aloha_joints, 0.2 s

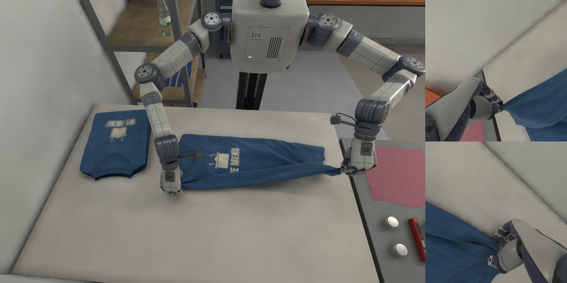R joints 70 46 -74 74 68 -70 27, 642 -323 831, -30 0 -95, 95 0 -30, 34, tips 15 23 124, 21 71 125, 4 71 125, -12 68 122, -28 71 109. L joints 71 59 -68 107 55 -72 48, 595 280 943, 0 0 -100, -100 0 0, 0, tips 15 -42 125, 22 -52 126, 5 -48 127, -12 -47 122, -28 -49 109. Torso joints 649. Base. Camera 950 -146 1641, -54 -6 -84, -8 100 -2
[1.244, 1.030, -1.190, 1.863, 0.968, -1.258, 0.837, 0.00, 0.015, -0.042, 0.125, 0.022, -0.052, 0.126, 0.005, -0.048, 0.127, -0.012, -0.047, 0.122, -0.028, -0.049, 0.109, 1.222, 0.810, -1.299, 1.285, 1.183, -1.216, 0.478, 0.35, 0.015, 0.023, 0.124, 0.021, 0.071, 0.125, 0.004, 0.071, 0.125, -0.012, 0.068, 0.122, -0.028, 0.071, 0.109, 0.649, 0.000, 0.000, 0.000]

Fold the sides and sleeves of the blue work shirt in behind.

[1.244, 1.030, -1.190, 1.863, 0.968, -1.258, 0.837, 0.00, 0.021, -0.083, 0.101, 0.019, -0.028, 0.114, 0.005, -0.035, 0.119, -0.012, -0.047, 0.122, -0.028, -0.049, 0.109, 1.221, 0.810, -1.296, 1.281, 1.190, -1.214, 0.472, 0.33, 0.015, 0.024, 0.124, 0.021, 0.070, 0.125, 0.004, 0.071, 0.125, -0.012, 0.071, 0.122, -0.028, 0.073, 0.109, 0.649, 0.000, 0.000, 0.000]
